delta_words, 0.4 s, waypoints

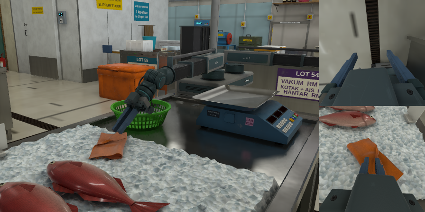R -134 325 898, -50 61 -62, -78 0 63, 16. L 1127 418 1550, 0 100 0, -58 0 -81, 80. Camera 1168, 0 26 97, 100 -1 0

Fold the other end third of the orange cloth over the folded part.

R right 7 down 14 near 6 tipaway 6 cw 7 close 3 L right 0 tipaway 0
